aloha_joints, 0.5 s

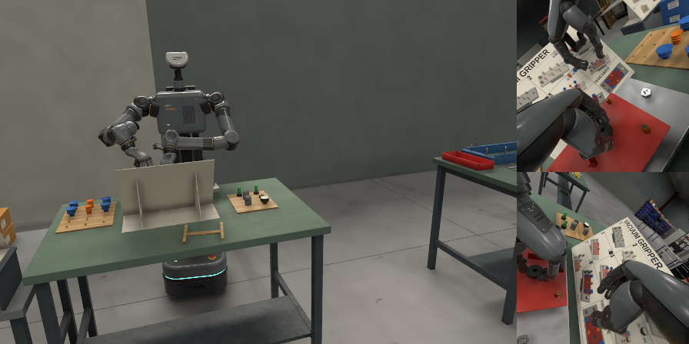R joints 45 43 -30 89 74 -72 -24, 653 -151 182, 1 0 -100, 51 86 1, 31, tips 17 23 123, 26 71 125, 6 71 124, -13 40 67. L joints 44 21 -64 103 14 -84 68, 535 -70 110, 1 0 -100, -99 16 -1, 21, tips 18 -28 123, 25 -65 124, 6 -66 125, -14 -43 56. Torso joints 707. Base. Camera 2417 166 692, -95 12 -29, 13 99 -4
[0.763, 0.374, -1.111, 1.801, 0.244, -1.462, 1.194, 0.22, 0.018, -0.028, 0.123, 0.025, -0.065, 0.124, 0.006, -0.066, 0.125, -0.014, -0.043, 0.056, 0.780, 0.751, -0.530, 1.560, 1.292, -1.258, -0.416, 0.33, 0.017, 0.023, 0.123, 0.026, 0.071, 0.125, 0.006, 0.071, 0.124, -0.013, 0.040, 0.067, 0.707, 0.000, 0.000, 0.000]

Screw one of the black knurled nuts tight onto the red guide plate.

[0.754, 0.365, -1.122, 1.819, 0.228, -1.481, 1.206, 0.07, 0.017, -0.029, 0.123, 0.025, -0.064, 0.124, 0.006, -0.065, 0.124, -0.013, -0.043, 0.056, 0.777, 0.754, -0.528, 1.565, 1.293, -1.258, -0.415, 0.33, 0.017, 0.023, 0.123, 0.026, 0.070, 0.125, 0.006, 0.071, 0.124, -0.013, 0.040, 0.067, 0.707, 0.000, 0.000, 0.000]
